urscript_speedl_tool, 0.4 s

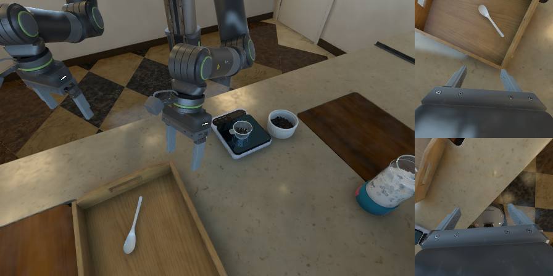R -370 366 412, 0 100 0, -94 0 35, 110. L -71 411 289, -15 92 -36, -72 15 68, 80. Camera 528, -2 77 64, 100 3 0

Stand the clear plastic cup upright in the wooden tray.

speedl(in_tool([0.000, 0.000, 0.000, 0.00, 0.00, 0.00]), a=5) # right
rq_move(0) # right
speedl(in_tool([-0.064, -0.012, -0.030, -0.03, 0.04, -1.03]), a=5) # left
rq_move(71) # left
